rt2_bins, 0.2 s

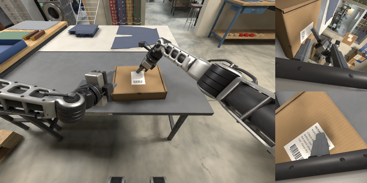R 645 -4 81, 20 54 -82, 94 -35 -1, 0. L 458 102 185, 90 -30 -32, 34 2 94, 50. Base. Head 0 48. Camera 119 0 482, 67 0 -74, 0 -100 0

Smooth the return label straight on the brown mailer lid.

0 128 128 128 128 128 128 255 125 134 133 128 128 128 139 128 128 128 128 128
